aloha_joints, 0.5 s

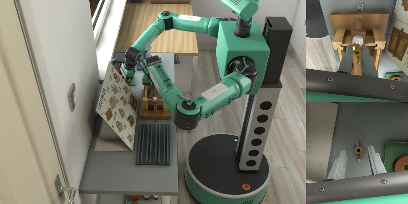R joints 87 27 -98 89 -108 64 45, 697 -70 56, 34 14 -93, 38 -93 0, 38. L joints 94 49 -88 118 101 -83 -33, 492 159 173, -4 -20 -98, 98 -20 0, 16. Torso joints 575. Base. Camera 438 1539 1219, 4 -78 -63, -100 -4 -1
[1.648, 0.856, -1.540, 2.062, 1.767, -1.449, -0.573, 0.14, 1.522, 0.470, -1.714, 1.553, -1.883, 1.120, 0.786, 0.35, 0.575, 0.000, 0.000, 0.000]

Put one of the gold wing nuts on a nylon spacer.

[1.638, 0.854, -1.544, 2.061, 1.756, -1.442, -0.573, 0.08, 1.511, 0.468, -1.718, 1.547, -1.892, 1.110, 0.786, 0.35, 0.575, 0.000, 0.000, 0.000]
